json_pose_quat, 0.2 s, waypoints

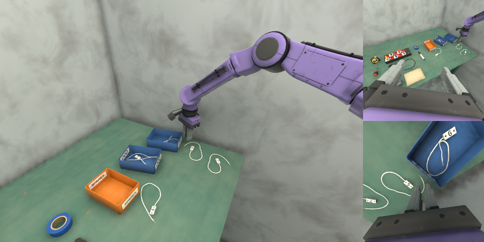R 359 -729 50, 2 -5 -100, 47 -88 6, 13. L 488 5 403, 40 -75 -52, -92 -36 -19, 94. Camera 516 -59 540, -16 -85 -51, -98 18 0
{"right": {"position": [0.359, -0.729, 0.050], "rotation": [0.028, 0.970, 0.241, 0.005], "gripper": 0.013}, "left": {"position": [0.488, 0.005, 0.403], "rotation": [0.204, 0.692, -0.530, 0.446], "gripper": 0.094}}

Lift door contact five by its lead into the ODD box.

{"right": {"position": [0.359, -0.730, 0.014], "rotation": [0.004, 0.971, 0.240, 0.001]}, "left": {"position": [0.488, 0.005, 0.402]}}
